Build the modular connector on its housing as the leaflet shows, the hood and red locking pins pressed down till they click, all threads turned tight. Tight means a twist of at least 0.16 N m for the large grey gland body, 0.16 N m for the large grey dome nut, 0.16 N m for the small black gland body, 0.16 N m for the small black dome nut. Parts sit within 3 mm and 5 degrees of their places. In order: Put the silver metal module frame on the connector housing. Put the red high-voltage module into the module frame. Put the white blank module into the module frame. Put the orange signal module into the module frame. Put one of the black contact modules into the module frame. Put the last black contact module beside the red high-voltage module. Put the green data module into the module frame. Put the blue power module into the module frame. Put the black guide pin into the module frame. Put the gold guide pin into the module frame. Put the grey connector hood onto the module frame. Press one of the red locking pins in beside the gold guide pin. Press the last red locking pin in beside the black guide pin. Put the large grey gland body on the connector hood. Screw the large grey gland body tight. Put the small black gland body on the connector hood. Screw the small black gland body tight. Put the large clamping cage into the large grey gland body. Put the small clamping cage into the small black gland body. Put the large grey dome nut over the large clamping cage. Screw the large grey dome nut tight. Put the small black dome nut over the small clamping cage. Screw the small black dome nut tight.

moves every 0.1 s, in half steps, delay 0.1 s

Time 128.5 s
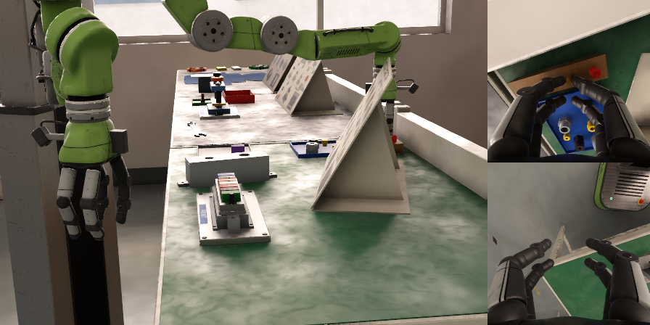C514 R445574469500600500527500596052t518466647i518534646m482534647r482467646e421529540 L594589683500600500474500404007t519511647i518488647m482490647r482511647e520520663

Lm500505500r500495500
Lt500501499m500504500r500495500
Lt500493498i500509497m500506497r500495497
Lt500488496i500515494m500512494r500489494
Lt500485494i500520491m500517490r500484491
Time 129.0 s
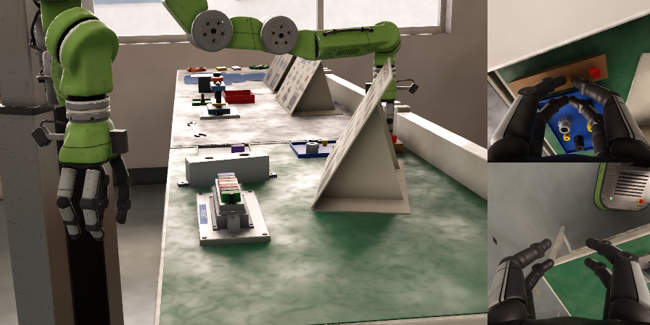C514 R445574469500600500527500596052t518466647i518534646m482534647r482467646e421529540 L594589683500600500474500404005t518510647i518489647m482495646r482506646e520520663

L498494499
L498478499i500520491r500484492
L496458499
L483446500500502500500
L465442498500506500500
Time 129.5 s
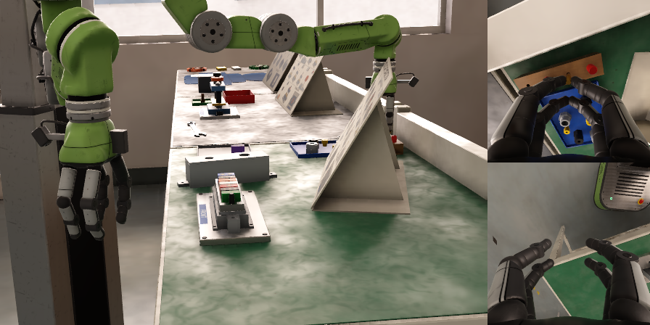C514 R445574469500600500527500596052t518466647i518534646m482534647r482467646e421529540 L593581683500600500473500404004t518509647i518489647m482495646r482506646e518518663

L434444491499512502500e445518489
L403446482499516502500
L390452466499516502500
L392460448501516503500
L404468427499518504500
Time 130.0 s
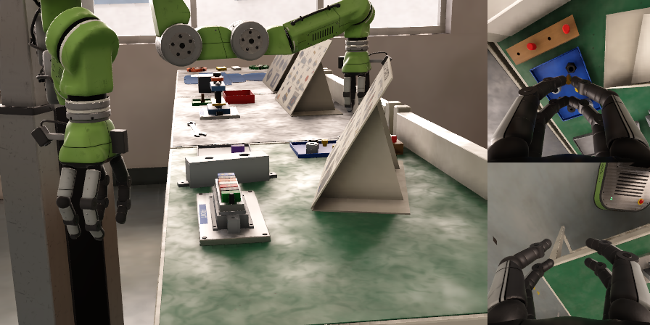C514 R445573469500600500527500596052t518466647i518534646m482534647r482467646e421529540 L570568676502600501461502408004t518509647i518489647m482495646r482506646e496523657

L418474410498520506500e429504462
Re501500498 L435482397499520504500e447516464
L450488389498520503500e459514465
L463492380498520503500e475506466
L470496378498520503500e484502467
